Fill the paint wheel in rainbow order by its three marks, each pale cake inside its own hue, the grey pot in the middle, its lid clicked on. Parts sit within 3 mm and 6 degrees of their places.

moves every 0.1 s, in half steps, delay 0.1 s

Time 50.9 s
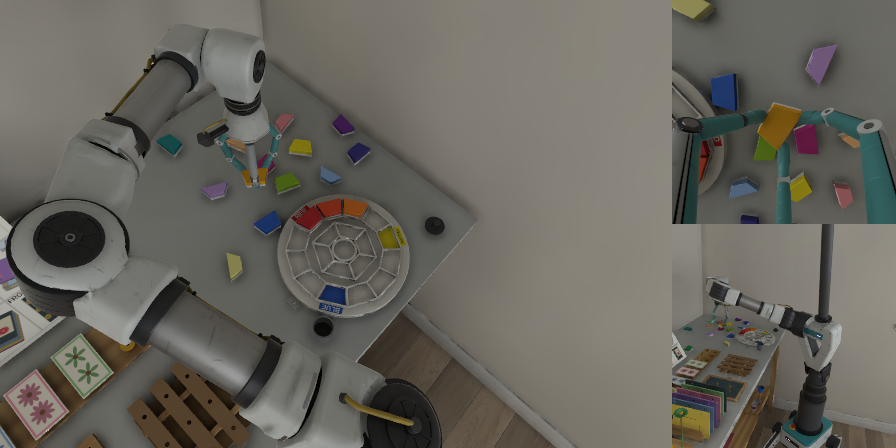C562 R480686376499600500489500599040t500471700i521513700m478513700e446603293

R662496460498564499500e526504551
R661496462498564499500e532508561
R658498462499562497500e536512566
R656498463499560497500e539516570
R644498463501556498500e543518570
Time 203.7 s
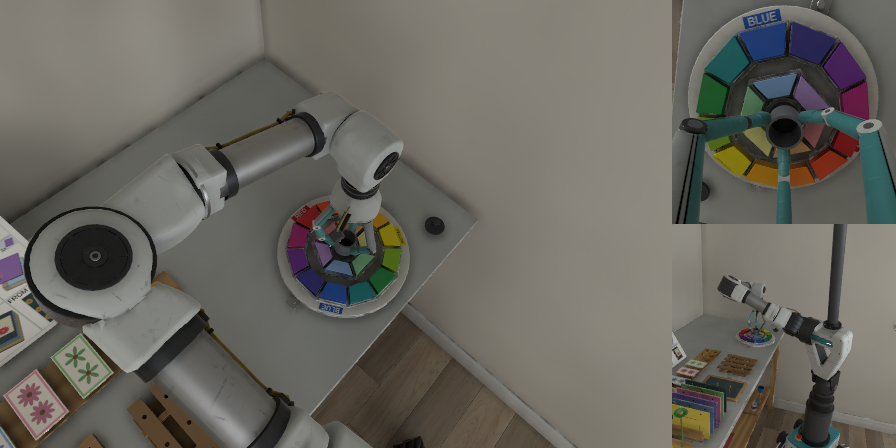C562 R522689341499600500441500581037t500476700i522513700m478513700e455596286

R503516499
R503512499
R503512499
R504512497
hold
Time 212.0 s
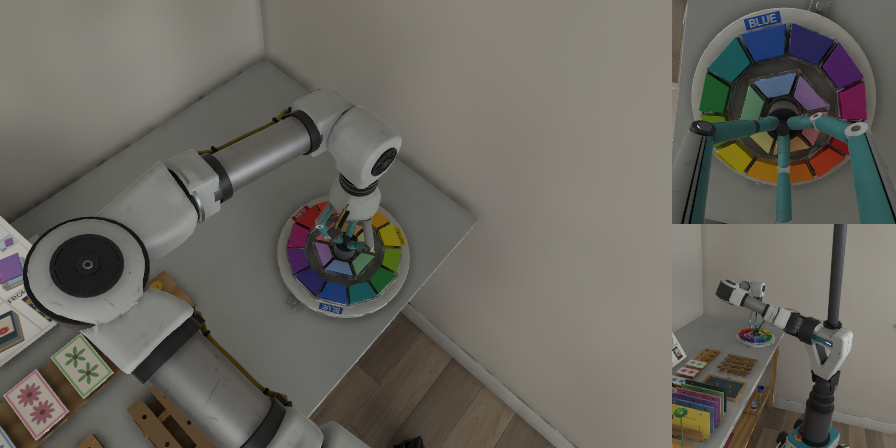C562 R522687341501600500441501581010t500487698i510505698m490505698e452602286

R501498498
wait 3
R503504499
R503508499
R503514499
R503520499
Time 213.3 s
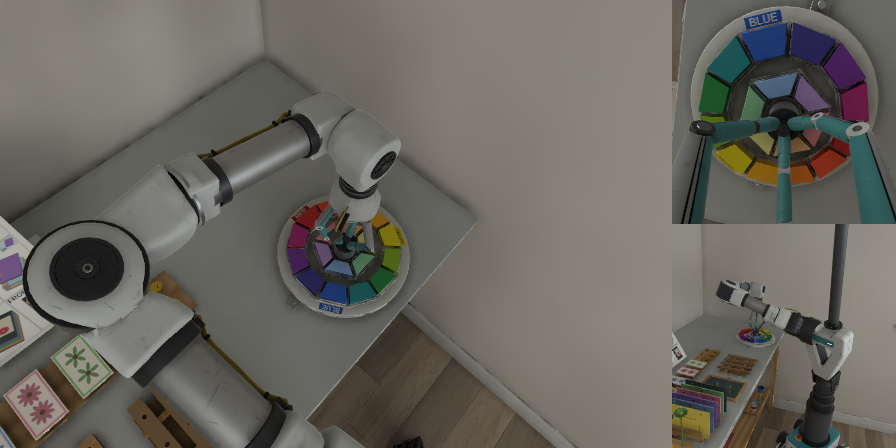C562 R522688341501600501441500581010t500488698i510506698m490506698e452602287

R502532501
R502524501
R500516500
R500508500
R500498500
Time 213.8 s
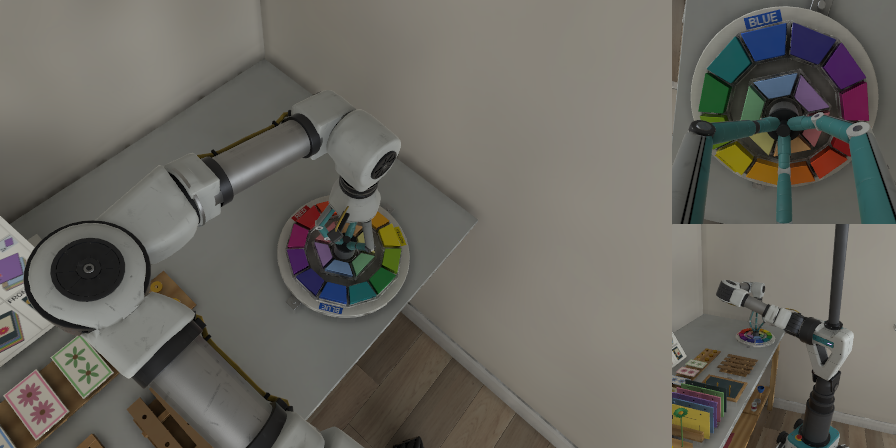C562 R522688341501600500441500581010t500488698i510506697m490506698e452602287

R503492499
R503486499
hold
R502488497
hold
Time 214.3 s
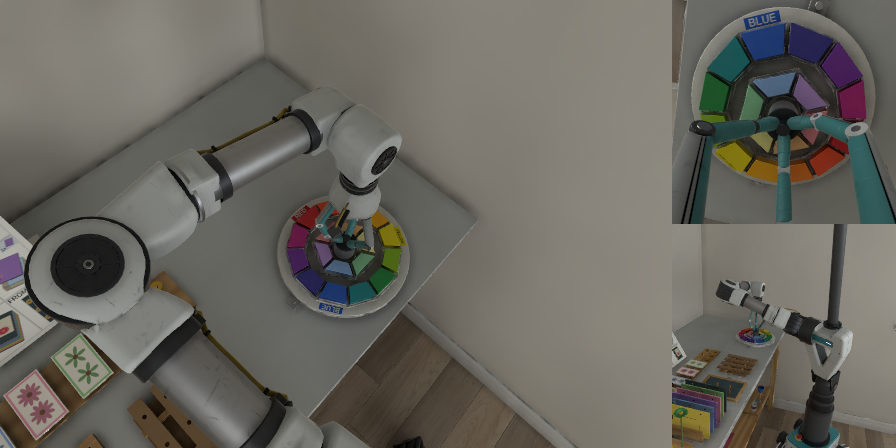C562 R521686342500600500441501581010t500487698i510505698m490505698e452602286

hold
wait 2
R504500497
R504504497
R504506497
R503506499
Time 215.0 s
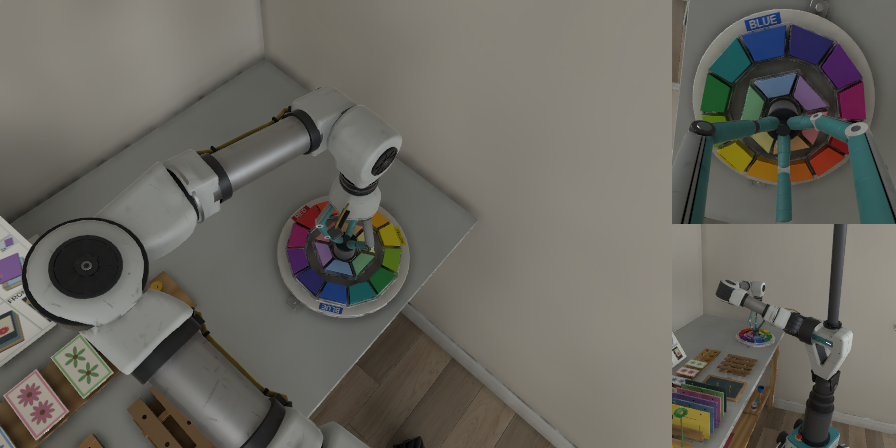C562 R521686341500600500441500581010t500488698i510505698m490506698e452602286

R503504499
hold
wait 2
Rt500506498i492495497m508495497
R503498499502500501500t500501500i500500501m500500501
R503496499t500499500i501501500m499501500
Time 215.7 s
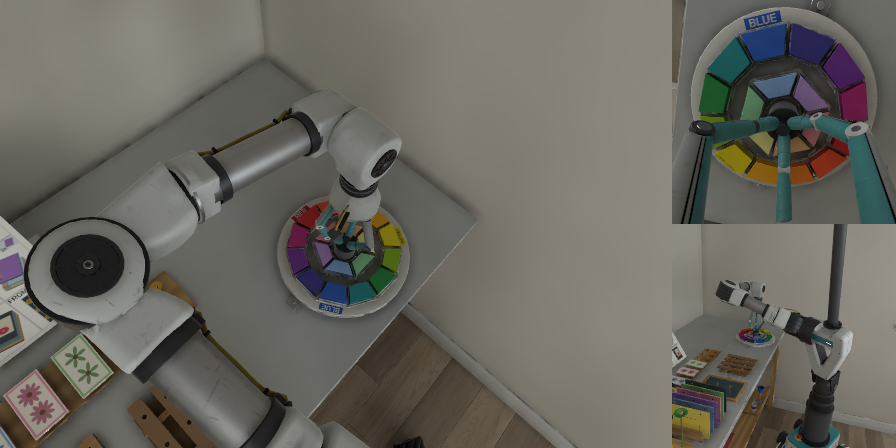C562 R522687341500600500441500581011t500487698i510505698m490506699e452602286

R503492499t500499500i501501500m499501500
R503474499t500498499i502501499m498501499
R502450497t500497500i502501500m498501500
R501418494t500491500i509505500m491505500
R499392490t500485501i513508501m487508501
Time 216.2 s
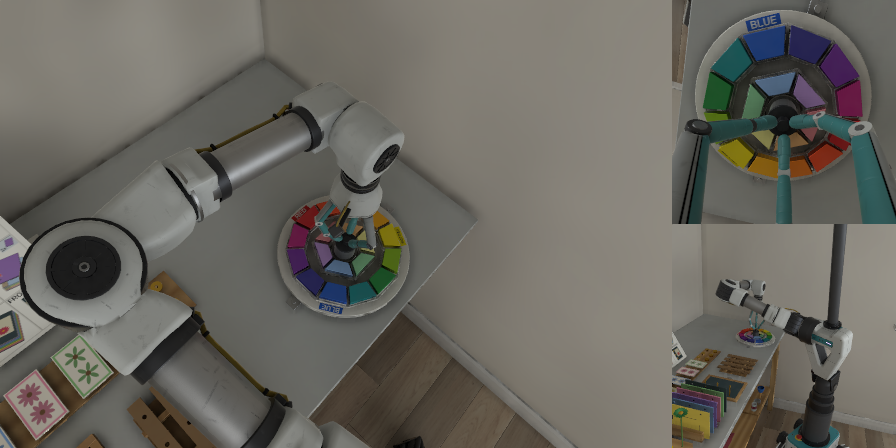C562 R521683341500600501441500581018t500483698i513507699m487508699e452601286

R495372481t500482501i516510501m484509501e502464476
R490362469t500482501i516509501m484509501e497458464
R484370455t500483500i515509500m485509500
R480388445t500490500
R479418443t500496500
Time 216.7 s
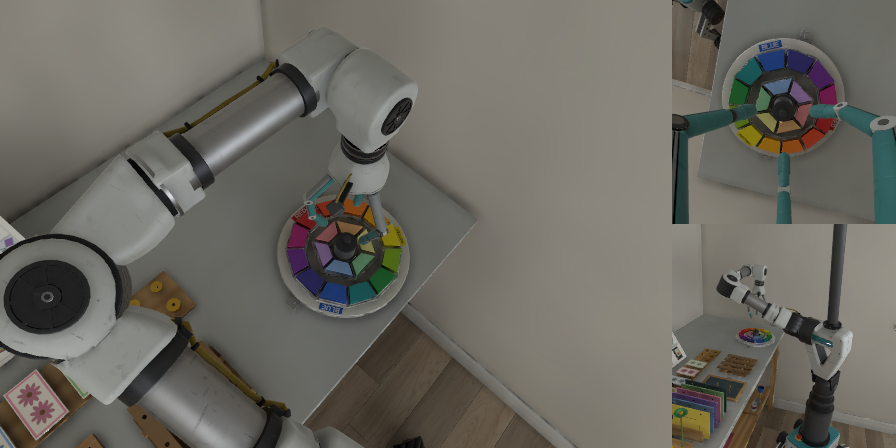C562 R518655335500600501441499581077t500454699i538522700m462522700e450592277

R479442443i502501500m498501500
R483466452
R488482464
R494492478
hold
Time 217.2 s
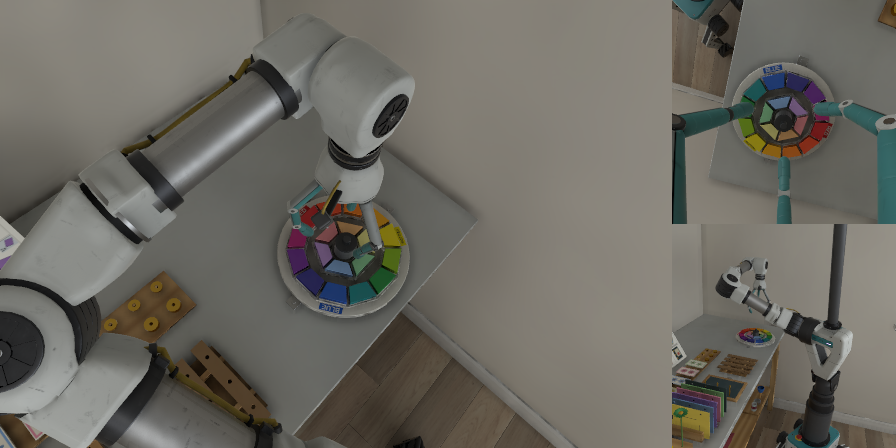C562 R515647326500600501441499581079t500454699i540523700m460523700e447590270

R502498497
hold
hold
hold
hold
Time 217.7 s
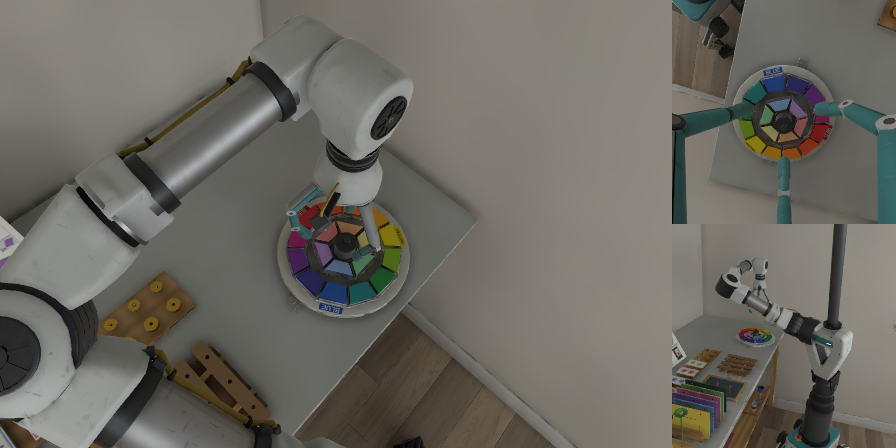C562 R514647325500600500441500581079t500454699i540523700m460523700e447590269

hold
hold
hold
hold
hold
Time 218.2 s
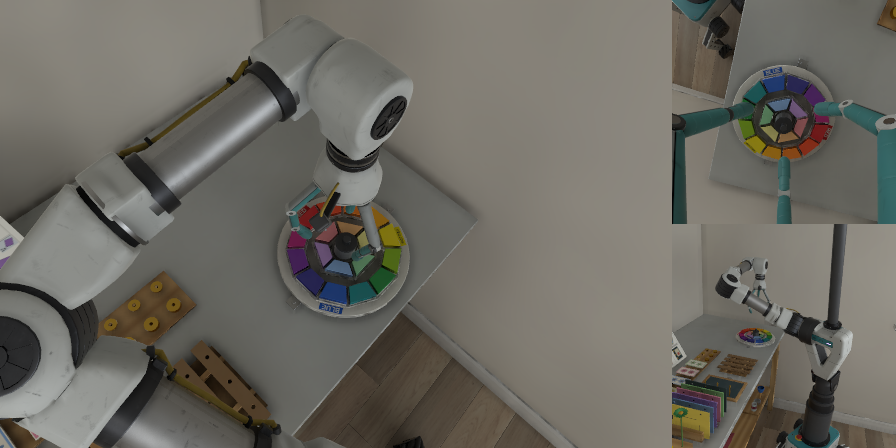C562 R514647325500600500441500581079t500454699i540523700m460523700e447590269

done
